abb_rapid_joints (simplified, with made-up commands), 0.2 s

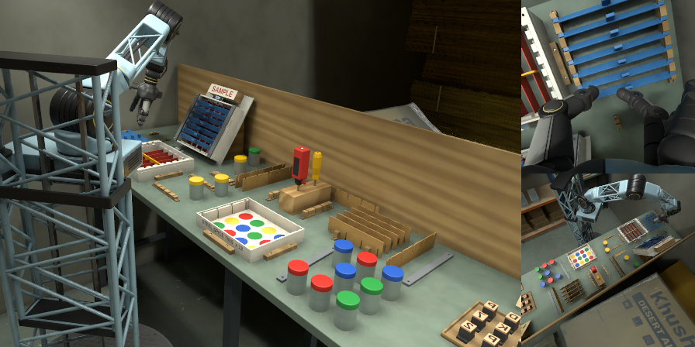R joints 15 59 36 72 -16 63 -11, 849 142 125, -13 26 -96, 89 46 0, 30, tips 0 -28 176, 30 124 157, 0 25 178, -30 125 157. Torso joints 564. Base. Camera -1079 -597 672, 93 7 -37, 10 -99 6
MoveAbsJ [14.6,58.6,36.4,71.6,-16.4,62.7,-10.8], v10, fine, tool0;
g_MoveTo 30.2;
Set_thumb [0.0,-28.3,175.6];
Set_index [30.3,124.4,157.1];
Set_middle [0.0,25.2,177.8];
Set_ring [-30.3,124.9,156.8];
Set_torso [564.2];
Set_base [0.0,0.0,0.0];

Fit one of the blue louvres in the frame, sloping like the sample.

MoveAbsJ [14.3,60.7,37.5,67.9,-16.8,65.0,-15.2], v80, fine, tool0;
g_MoveTo 30.4;
Set_thumb [0.0,-28.0,175.6];
Set_index [30.3,124.8,156.7];
Set_middle [0.0,25.6,177.9];
Set_ring [-30.3,124.9,157.0];
Set_base [0.1,0.0,0.0];
